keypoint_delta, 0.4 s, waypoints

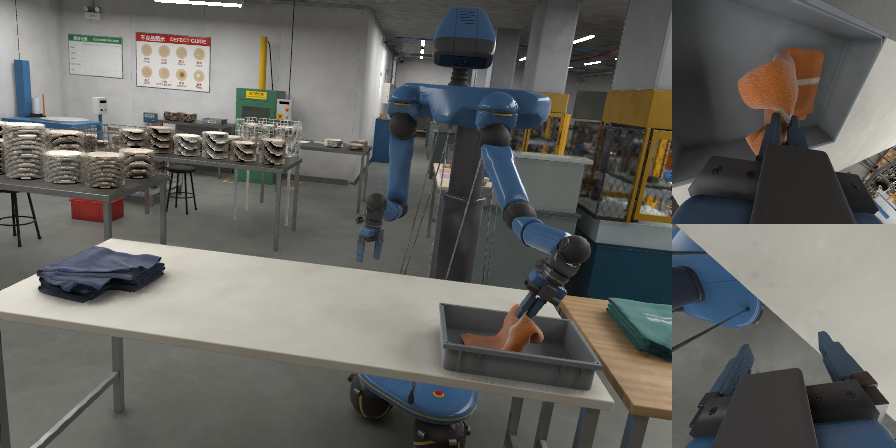R 179 642 1986, -5 100 -5, -69 -7 -72, 94. L 557 562 1332, -43 90 8, -89 -43 16, 13. Base. Camera 687, 2 25 97, 100 -8 0

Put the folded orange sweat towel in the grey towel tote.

R500500500 L527547497548524489542508492 B500500500
